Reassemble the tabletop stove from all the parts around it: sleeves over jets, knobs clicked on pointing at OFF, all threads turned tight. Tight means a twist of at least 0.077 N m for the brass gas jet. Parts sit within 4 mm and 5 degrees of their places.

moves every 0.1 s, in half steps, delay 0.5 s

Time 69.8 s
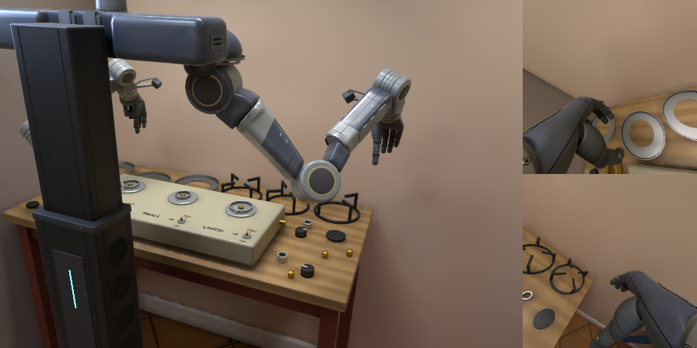C522 R582588518500600500535500593096t515488623i521606624m504606625r487607622l472604602e530584454 L391598601501600500510500401053t515488624i524420625m506420625r490460566l478461560e337589542

L435540497500462500500
L434542495498462501500
L434542495499462503500e508512469
L434540495501464502500e506510472
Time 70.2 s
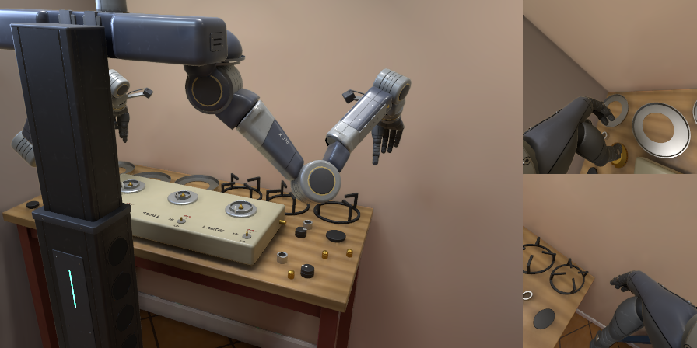C522 R582588518500600500535500593096t515488623i521606624m504606625r487607622l472604602e530584454 L377607600500600500538500408039t516479624i524425625m506425625r490460566l479461559e336595531

L434540495500464500500e510510477
L434540495500462500500e510510481
L434540495500462500500e510508488
L435542497500462500500e509506490
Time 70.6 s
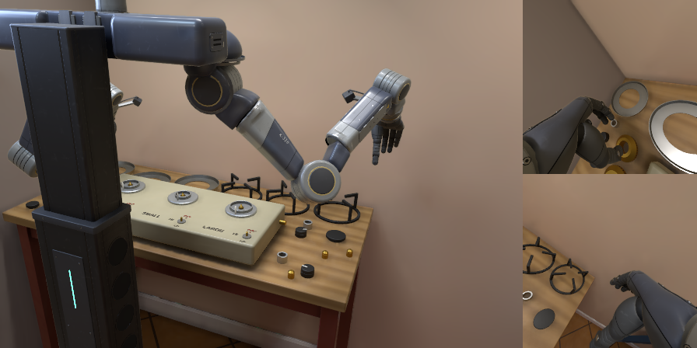C522 R582588518500600500535500593096t515488623i521606624m504606625r487607622l472604602e530584454 L363617599501600499563499422048t515485624i524422625m506422625r490460566l479461560e338599521

L437544496501464502500e507504495
L438546496501464502500e506504500
L445546495500464500500e506502504
R499498498 L460544496500468500500e505500509
